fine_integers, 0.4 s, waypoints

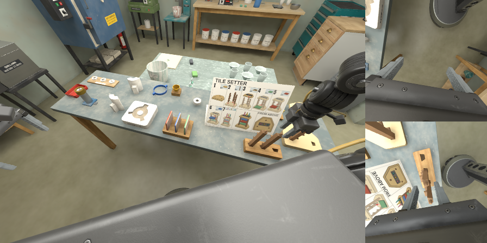R 275 -526 211, -1 0 -100, -88 48 0, 40. L 380 380 345, 0 0 -100, -94 35 0, 110. Base. Camera 121 -19 671, 56 -15 -81, -25 -97 0
27531,-52623,21051,15958,-26994,-3,3978,38008,37997,34455,-17956,25761,-18,11000,0,0,0

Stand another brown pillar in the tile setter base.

27514,-52687,16092,15987,-27050,86,3978,37991,37999,34461,-17956,25760,-19,11000,3,0,1
